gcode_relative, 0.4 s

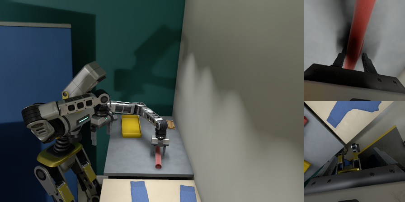R 363 -176 301, 0 0 -100, 0 -100 0, 110. L 516 242 20, 0 0 -100, 91 41 0, 48. Base. Camera 982 -1072 930, -36 86 -37, 91 41 8

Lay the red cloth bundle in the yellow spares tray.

T2 G91 G1 X-0.4 Y-0.3 Z0.0 A0.0 B0.0 C0.0 S6.3
